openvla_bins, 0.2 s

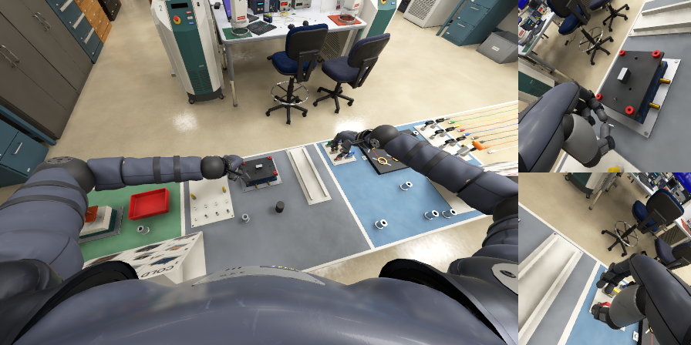R 334 -89 736, 0 52 86, -25 -83 50, 25, tips 15 27 125, 24 67 126, 6 66 125, -10 40 66, -22 39 60. L -90 10 729, 0 53 85, -36 79 -49, 0, tips 18 -35 106, 19 -55 109, 6 -43 69, -10 -41 61, -21 -40 55. Base. Head 0 59. Camera 734, 0 -52 -85

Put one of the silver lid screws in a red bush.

128 128 128 128 128 128 67 128 128 128 128 128 128 128 128 128 128 128 128 128 128 128 155 108 141 129 125 123 0 128 128 128 128 128 128 128 128 128 128 128 128 128 128 128 128 128 128 128 128
